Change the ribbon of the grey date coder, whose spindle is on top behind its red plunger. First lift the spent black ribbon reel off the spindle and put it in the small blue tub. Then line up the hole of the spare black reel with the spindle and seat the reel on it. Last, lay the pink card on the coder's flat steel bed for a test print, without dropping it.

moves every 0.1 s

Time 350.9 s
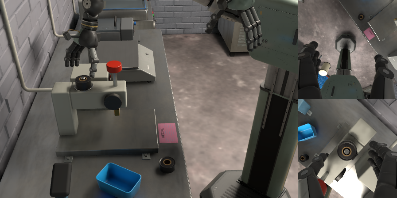C535 R437651519477594475426500568100t500440645i523558647m500558647r477558647e506585591 L556599471501600500427501569126t500576645i523426647m500426647r477426647e634540491

hold
hold
R502499500
hold
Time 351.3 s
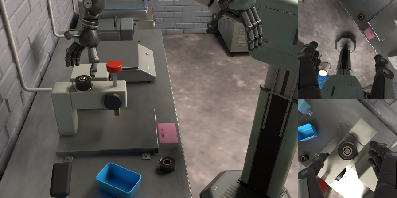C535 R437651519477594475426500568100t500440645i523558647m500558647r477558647e506585592 L557599471501600500427501569126t500576645i523426647m500426647r477426647e634540491

R502499500
R503498500
hold
hold
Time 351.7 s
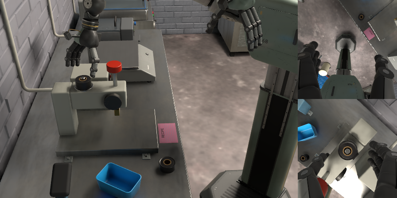C535 R437651519477594475426500568100t500440645i523558647m500558647r477558647e506585592 L557599471501600500427501569126t500576645i523426647m500426647r477426647e634540491

hold
R502499500
R502501500t500504500i500497500m500497500r500497500
R502505499t500507500i500494500m500494500r500494500
R501510498t500510500i500491500m500491500r500491500
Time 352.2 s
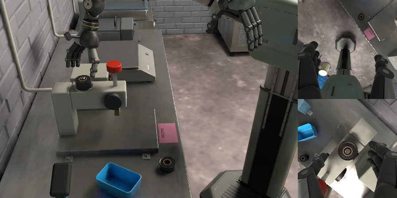C535 R437652519477594475426500568094t500443645i523555647m500555647r477555647e506585592 L557599471501600500427501569126t500576645i523426647m500426647r477426647e634540491

R500516498t500510500i500489500m500489500r500489500
R500518498i500489500m500489500r500489500
R501519499t500505500i500489500m500489500r500489500
R502516500t500505500i500489500m500489500r500489500
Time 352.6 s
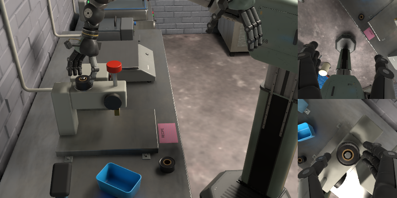C535 R437660518477594475426500568073t500452646i523542647m500542647r477542647e504589591 L557599471501600500427501569126t500576645i523426647m500426647r477426647e634540491

R502512501t500507500i500488500m500488500r500488500
R503507500t500508500i500494500m500494500r500494500
Rt500509500i500495500m500495500r500495500
R502499500t500510500i500496500m500499500r500496500
